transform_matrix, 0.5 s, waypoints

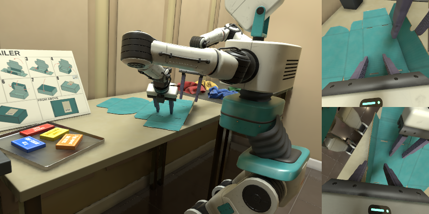R 344 15 84, 5 3 -100, 88 48 5, 63. L 413 106 20, 32 -58 -75, -88 -47 -1, 55. Base. Camera -286 968 334, 62 -74 -26, -75 -66 8
right matrix: -0.478 0.877 0.048 0.344 0.879 0.477 0.027 0.015 0.001 0.055 -0.998 0.084; gripper: 0.063
left matrix: 0.348 -0.883 0.316 0.413 -0.663 -0.470 -0.583 0.106 0.663 -0.007 -0.748 0.020; gripper: 0.055
base: 0.000 0.000 0.000

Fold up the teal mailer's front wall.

right matrix: -0.478 0.878 0.015 0.347 0.878 0.478 0.010 0.016 0.002 0.018 -1.000 0.081; gripper: 0.064
left matrix: 0.352 -0.882 0.312 0.415 -0.659 -0.470 -0.587 0.106 0.665 0.001 -0.747 0.018; gripper: 0.056
base: 0.000 0.000 0.001
